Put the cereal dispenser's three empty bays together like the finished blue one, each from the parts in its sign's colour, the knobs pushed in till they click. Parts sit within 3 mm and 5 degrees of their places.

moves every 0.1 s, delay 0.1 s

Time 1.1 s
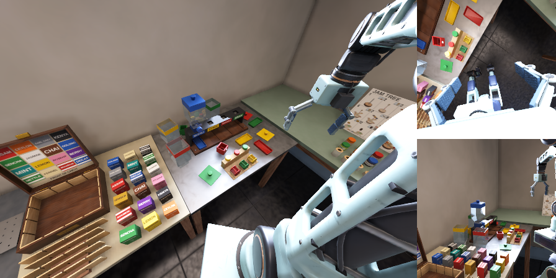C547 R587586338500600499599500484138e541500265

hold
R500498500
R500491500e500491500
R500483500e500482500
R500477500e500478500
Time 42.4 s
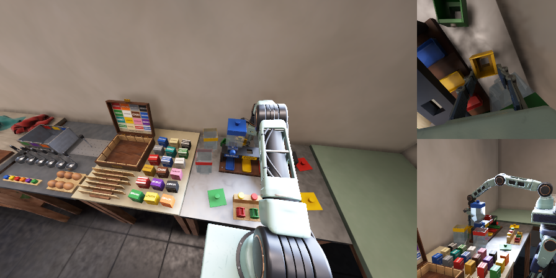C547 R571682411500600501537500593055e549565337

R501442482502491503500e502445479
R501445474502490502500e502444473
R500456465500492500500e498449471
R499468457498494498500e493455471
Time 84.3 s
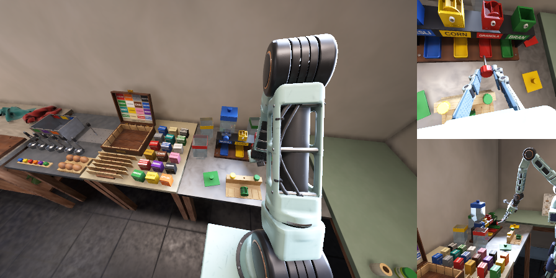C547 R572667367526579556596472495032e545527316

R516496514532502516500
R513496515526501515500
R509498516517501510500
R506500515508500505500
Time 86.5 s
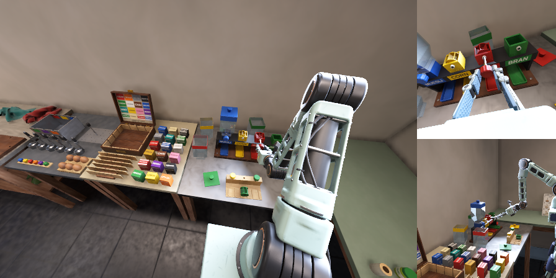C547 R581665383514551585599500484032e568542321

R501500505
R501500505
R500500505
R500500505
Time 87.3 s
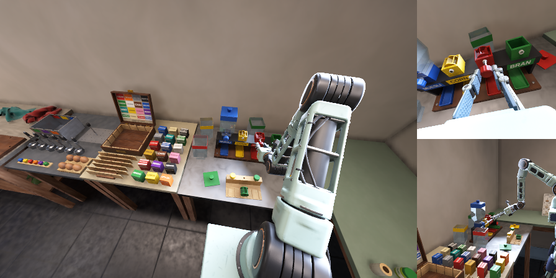C547 R581665387514551585599500484032e567542322

R501500505
R500499505
R500500505
R501500506
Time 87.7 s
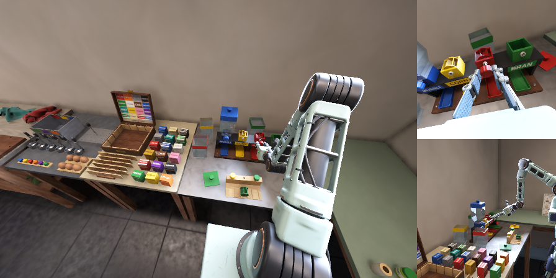C547 R582665390514551585599500484032e567542322

R501500505
R501500505
R500500504
R500500502
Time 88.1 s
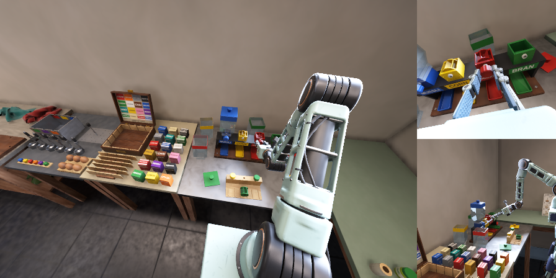C547 R582665392514551585599500484032e567542322

hold
hold
R501500503
R501500505
R501500506
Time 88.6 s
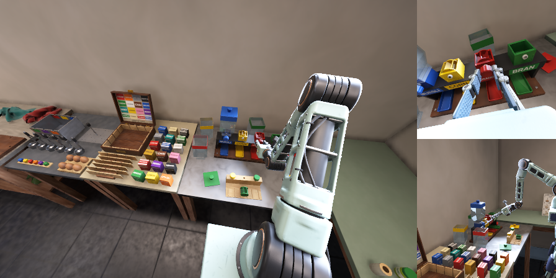C547 R582665393514551585599500484032e567543322

R501500507
R501500507
R501500506
R500500502
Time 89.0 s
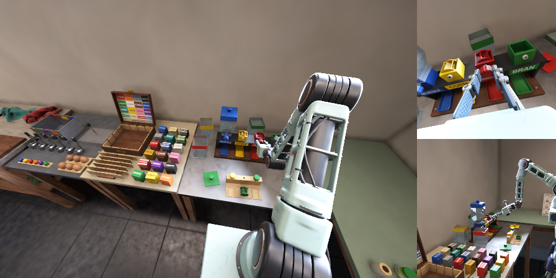C547 R582665393514552585599500484032e567542322

R499500497
R499500496
hold
R500500498500500500500
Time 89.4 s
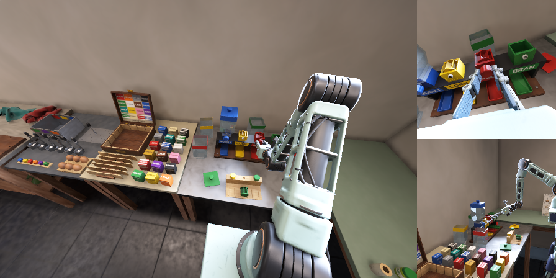C548 R582665392514550585599500484032e567543322

hold
hold
R500500500499500500513
R501500501
hold
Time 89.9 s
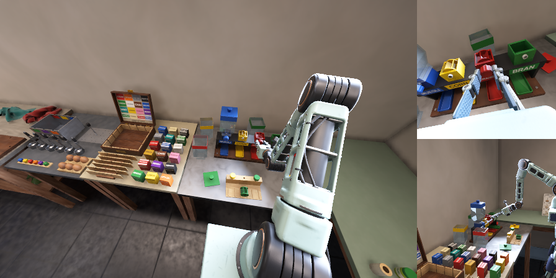C547 R582665392514551585599500484035e567543322

R500500500500500500500
hold
hold
hold
R498496486500500500506
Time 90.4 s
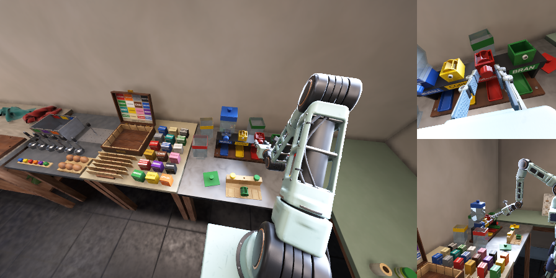C547 R582665392514551585599500484045e567543322

R495493471498502502500
R490498463491510509500
R485506460483518517500
R480511457479525522500
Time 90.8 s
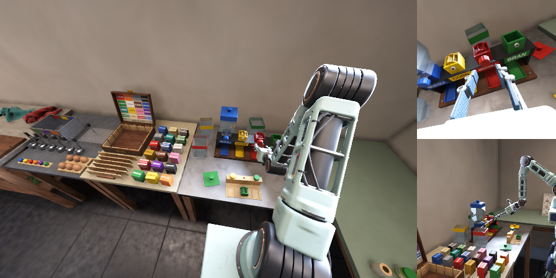C547 R578665377518563575595510469051e564533316

R478513454478529524500
R476514452479531524500
R474514450479533523500
R473515451480535522500
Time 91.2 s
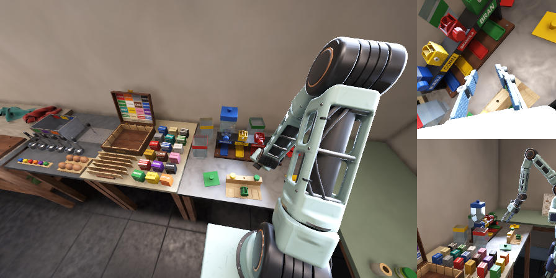C547 R569670359519586547569522431051e557524310

R472515453481536521500
R472514454482536519500
R472512457483535516500
R477512466486529511500
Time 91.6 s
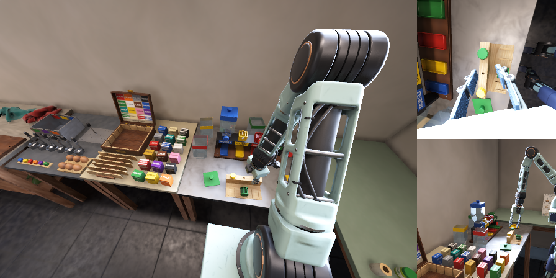C547 R555676335505599510509510401051e543521310

R485514478490520507500
R492516488494511504500
R498515496
R500509500
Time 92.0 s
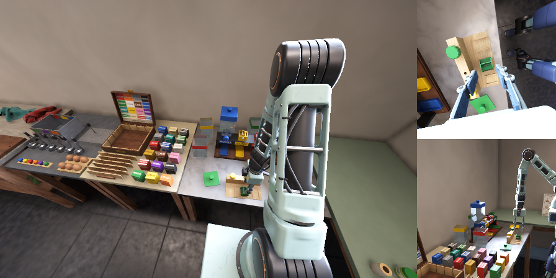C547 R551682329499600500490500401051e540525314

hold
hold
hold
hold
R501508500
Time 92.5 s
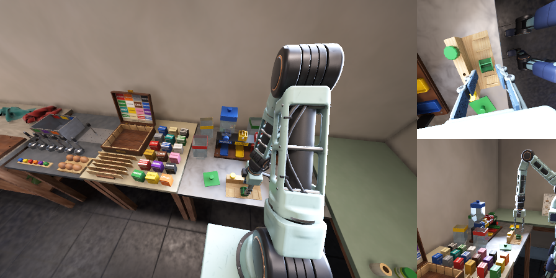C547 R551683329499600500490500401051e542527316

R501516500500499499500
R501518500
R500515500500500500500
R500508500
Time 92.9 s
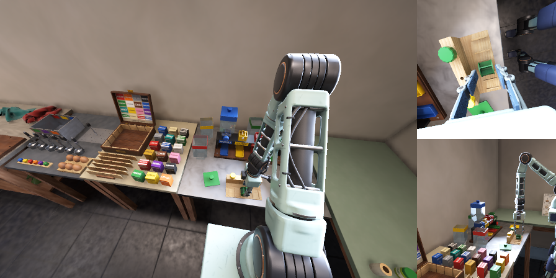C547 R551690329500600500491500400051e548533321

hold
R500500500
R500500500500500500481
hold
hold
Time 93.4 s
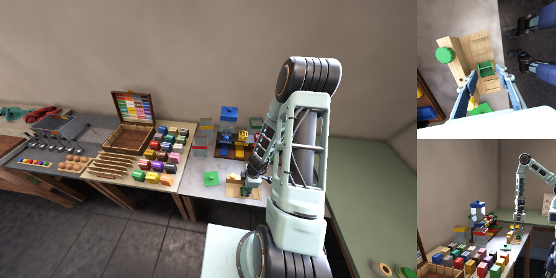C547 R551691330500600500491500400051e549533321

hold
hold
hold
R500500500500500500492
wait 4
R500485500
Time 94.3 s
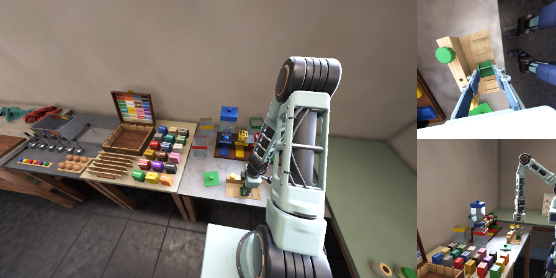C547 R551691330500600500491500400039e549533321

R502469503500500501500
R508458513501500505500
R516455524501500508500
R524458533501501509500e504483481
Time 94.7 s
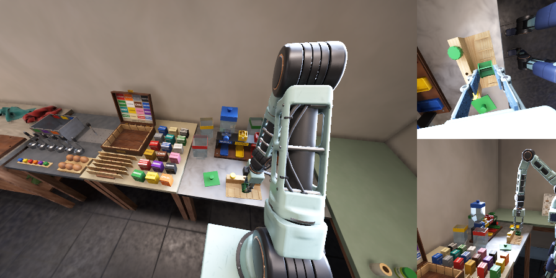C547 R553679332497600501491501400039e542524314

R528464539501501508500e512493491
R533470542500501505500e510502501
R534474544e506508509
R536478545499500500500e504513514
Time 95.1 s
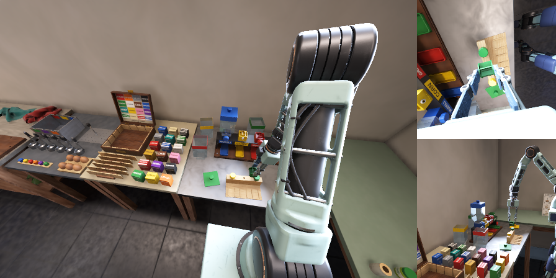C547 R565663348485599502489500401039e544520309

R536481544499501498500
R538482545499501497500
R537482544499501496500
R538482544499501496500
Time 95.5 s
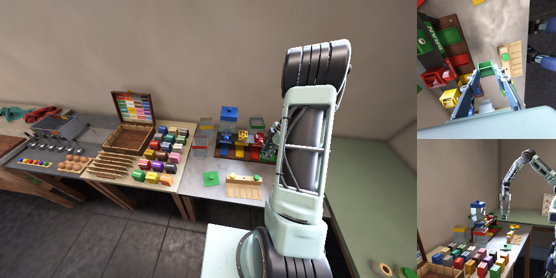C547 R581653367487599499488498401039e546528316

R538481545499501496500
R537482545500501495500
R537482545501501495500
R533486543503501495500
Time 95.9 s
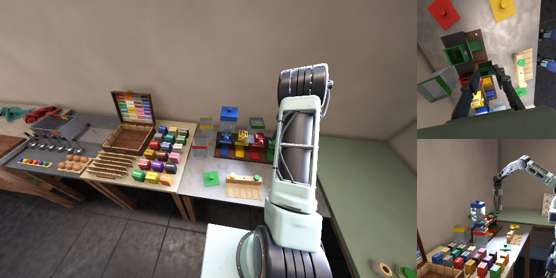C547 R598645387493600496487495401039e553541325

R531490538503501495500
R520500525502501496500
R509509513
R503513506502500499500
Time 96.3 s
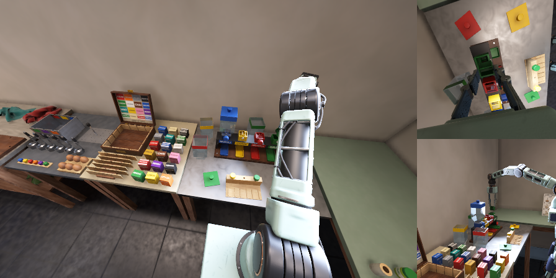C547 R610641401499600498485497401039e562557331

R501513502
R500508500
hold
hold
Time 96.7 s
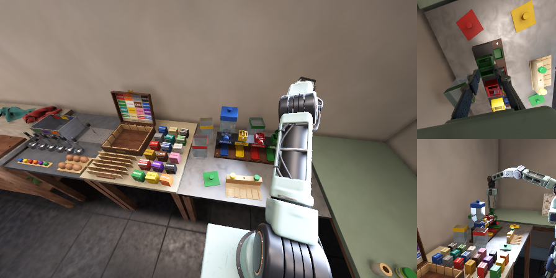C547 R611646403500600499485499401039e562559332

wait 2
R500501500
R501503500
R501505500
R500505500
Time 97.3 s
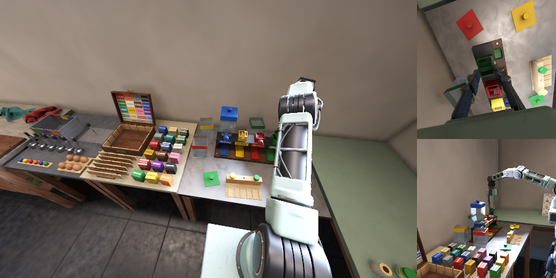C547 R611647403500600499485499401039e563560332

R500505500
R500505500
R500505500
R500505500
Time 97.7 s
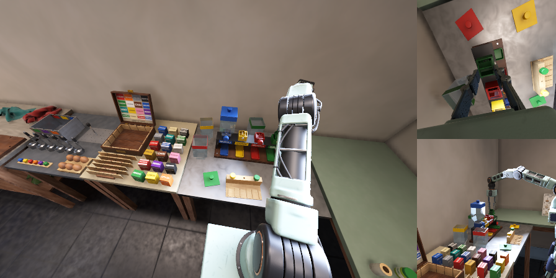C547 R611649403500600499485499401039e563561333

R500505501
R500505500
R500505500
R500505500
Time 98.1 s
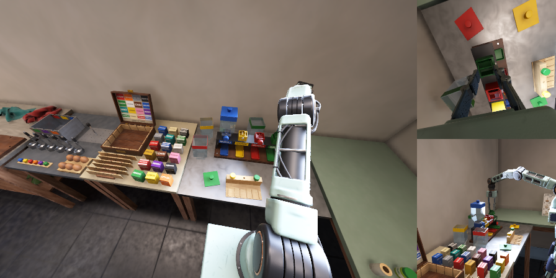C547 R611652403500600499485499401039e563562333

R500505500
R500505500
R500505500
R500505500
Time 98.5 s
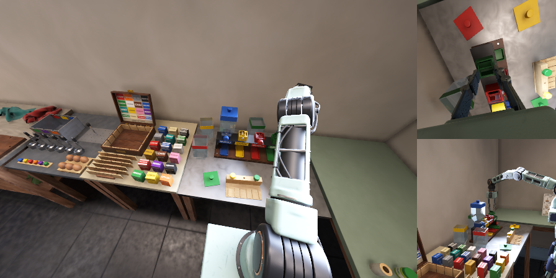C547 R611654403500600499485499401039e563563333

R500505500
R500505500
R500505500
R500504500
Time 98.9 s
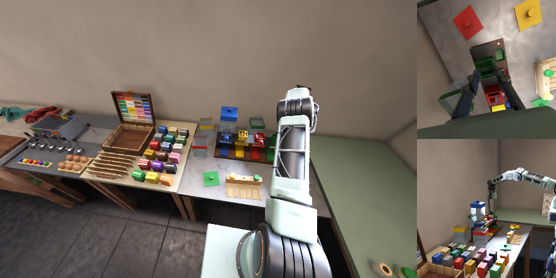C547 R611656403500600499485499401039e563564334

R500503500
hold
hold
hold
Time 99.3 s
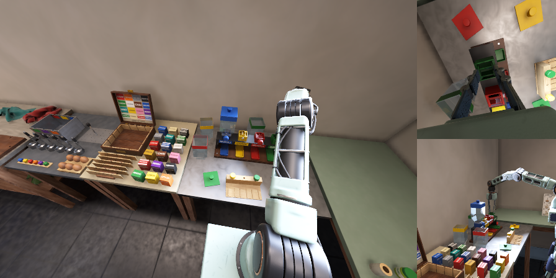C547 R611657403500600499485499401039e563564334

R500500500500500500510
hold
hold
hold
hold
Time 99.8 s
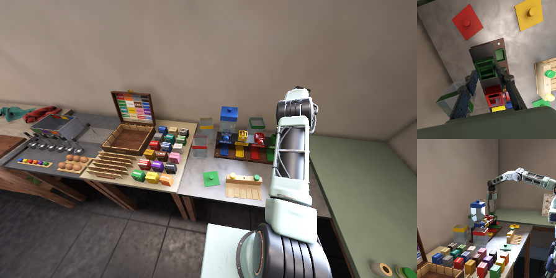C547 R611657403500600499485499401049e563564334

hold
R500490499
R497480497500500501500
R485480489500497504500
R472490479500493508500
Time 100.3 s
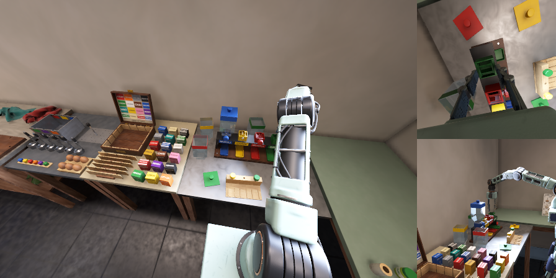C547 R610652402499600499485499401050e562558332

R461496471499491511500
R453500465498489513500
R451503464498489512500
R451506464498489511500e488476488
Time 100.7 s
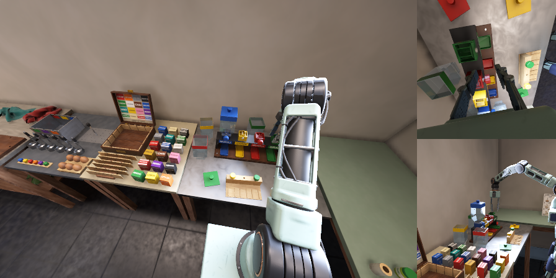C547 R595651391485599498498498400050e558546327

R451510464498489511500e490482491
R451514465498489510500
R452517465498490509500
R452519465498490509500
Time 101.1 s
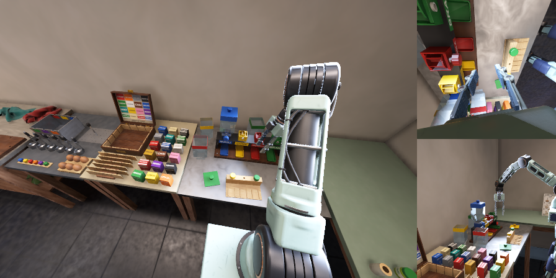C547 R570656373469595492517497401050e552535321

R453520467498490509500
R454519467498490508500
R454519466498490508500
R456518468499490507500
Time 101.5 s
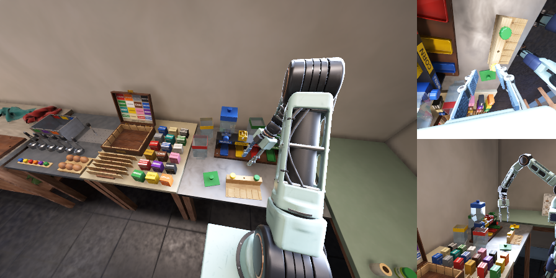C547 R549665358459590484532498405050e550534321

R468518477499493505500
R480517485499496503500
R492516494500498502500
R498514498
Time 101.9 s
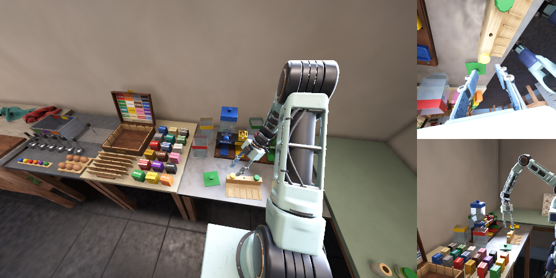C547 R537672349455587480541500409050e550535322

R500508500
hold
hold
hold
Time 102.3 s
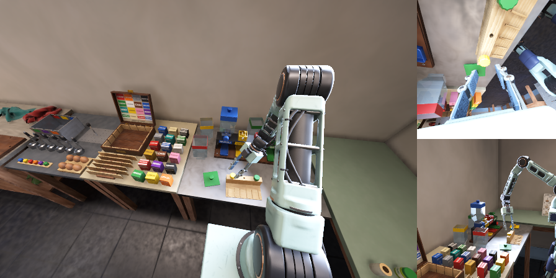C547 R537675349454587480541500409050e551538324

hold
R501510501
R502520502
R502522502
R501520501
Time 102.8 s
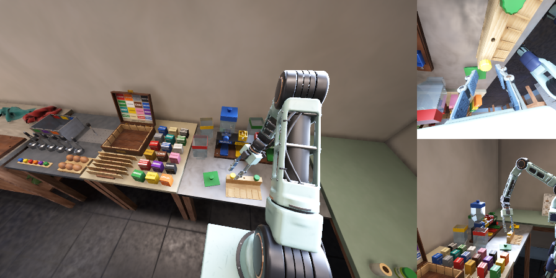C548 R537682349454587479541500409050e552543327

R500512500
hold
hold
R500500500500500500470
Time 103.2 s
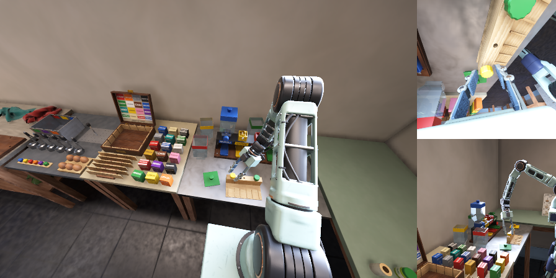C547 R537685350454587480541500409050e553546328

hold
hold
hold
hold
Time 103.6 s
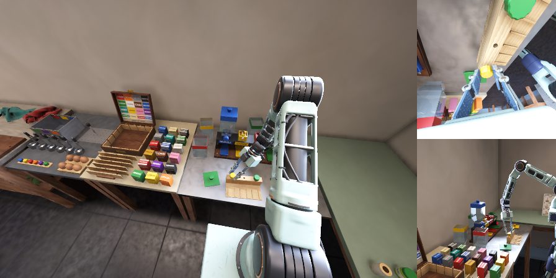C547 R537685350454587479541500409033e553546328

hold
hold
hold
R500486500
R500472500
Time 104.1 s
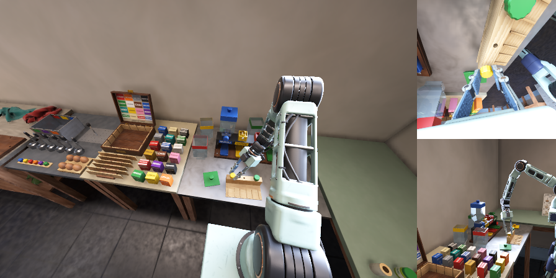C548 R537683349454587480541500409032e553544327

R500465499
R501465500
R502468502502498497500
R503476506507495493500
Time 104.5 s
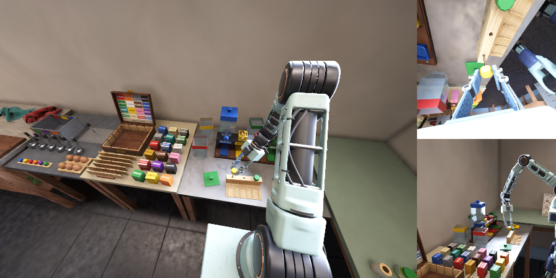C547 R538670350455587480541501409032e550535322

R506489513515489485500
R510501520522484477500
R512505524526482474500
R512504525528482474500
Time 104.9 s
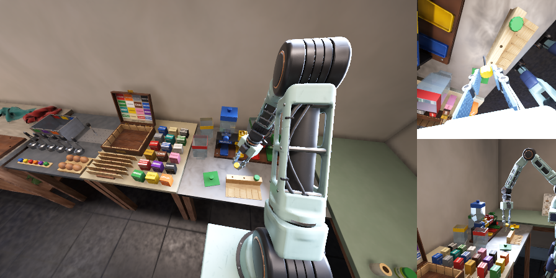C547 R542666357486599503562511422032e538522311

R513502527529481474500
R514501528529480475500
R513501528529481477500
R512501526529481479500
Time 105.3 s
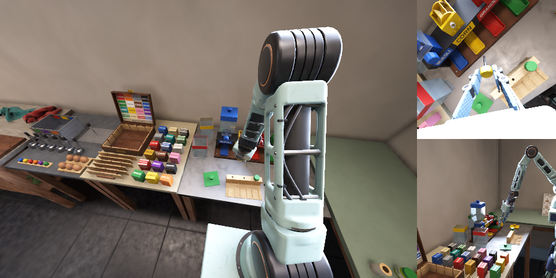C547 R547667368513591540583512446032e533521310

R510499521528481481500
R508497515527482483500
R507495512523484487500
R506495511518487491500
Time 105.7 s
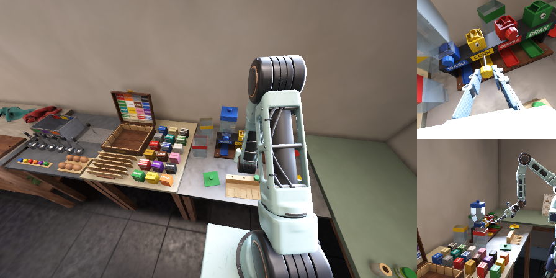C547 R551666376518562576597503475032e533533322

R504498512510493495500
R503500513
R502500508
R501500502500500500500
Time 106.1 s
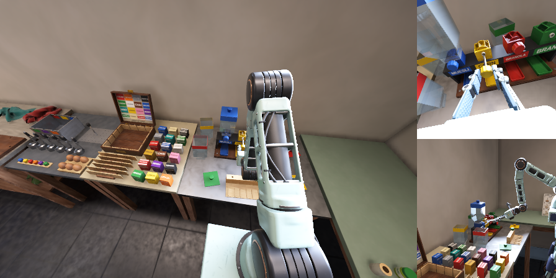C547 R553665382514550585599499484032e534543328

hold
hold
hold
R500501501
R500501503
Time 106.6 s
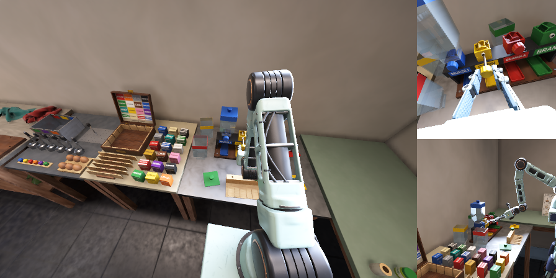C547 R553665382514550585599499484032e535543329

R500501504
R501501505
R501500505
R501499505
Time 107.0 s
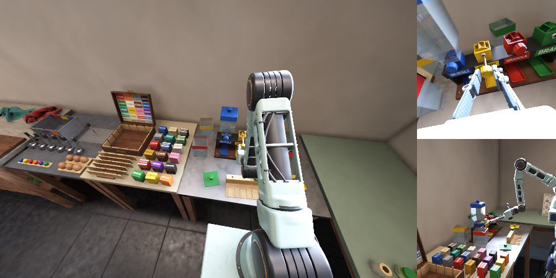C547 R553666384514550585599499484032e535543329

R501499506
R501500506
R501500505
R501500505
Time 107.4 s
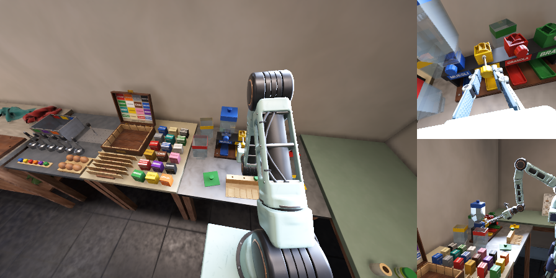C547 R554666387514550585599499484032e535543329

R501500505
R501500506
R501500506
R501500505
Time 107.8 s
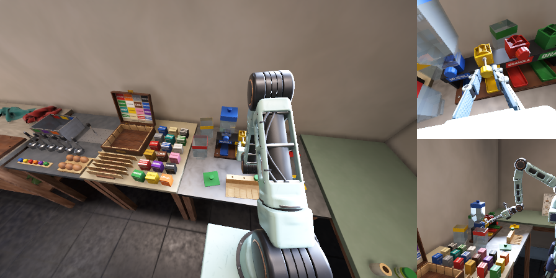C547 R554666389514550585599499484032e535543329

R500500505
R500500506
R501500506
R501500505
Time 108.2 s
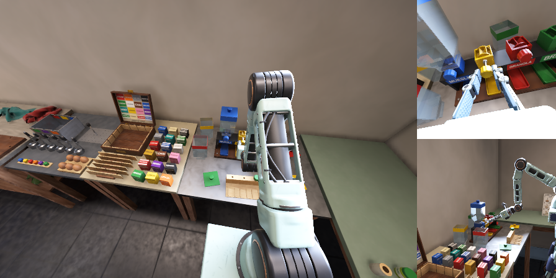C547 R554666392514550585599499484032e535543329

R501500505
R501500505
R501500506
R501500506
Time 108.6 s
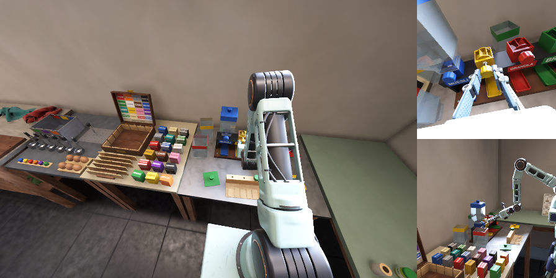C547 R555666394514550585599499484032e535543329

R501500505
R501500505
R501500504
R500500502
